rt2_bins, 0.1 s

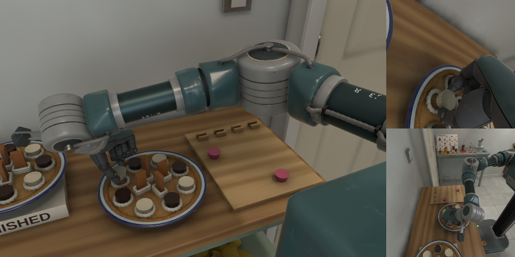R 544 163 66, -7 -20 -98, 87 -49 4, 13, tips 15 28 124, 15 67 125, 7 45 62, -10 43 56, -22 42 51. Base. Camera 0 232 528, 76 -33 -56, -40 -92 0

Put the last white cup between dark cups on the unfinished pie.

0 128 128 125 129 130 126 255 128 128 128 128 128 128 128 128 128 128 128 128 128 128 128 128 128 128
